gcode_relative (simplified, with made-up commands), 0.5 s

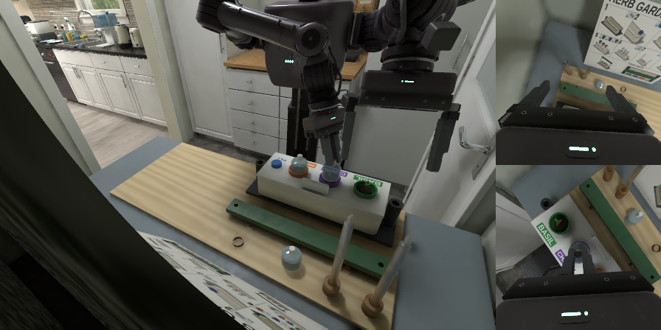R 505 158 176, 27 30 -91, 75 -66 0, 13. L 697 231 326, 45 0 -89, 1 -100 0, 110. Base. Camera 1050 148 549, -74 -31 -60, -34 94 -6

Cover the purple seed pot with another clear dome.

T1 G91 G1 X0.1 Y0.5 Z-12.2 A0.0 B0.0 C0.0 S11.1
